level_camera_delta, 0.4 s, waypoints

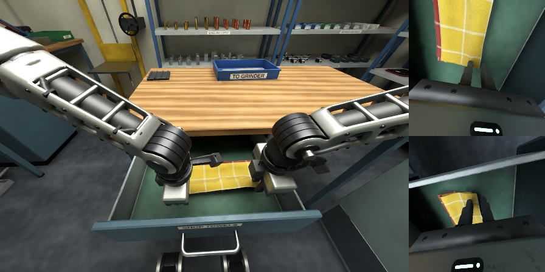R 151 362 189, -1 99 11, 6 11 -99, 19. L -58 366 176, 0 99 16, 3 16 -99, 19. Base. Head -3 43. Camera 1116, 0 68 73, 100 0 0

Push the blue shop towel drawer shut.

R501483491488501499500 L499483491487499500500 B500500500 E501500
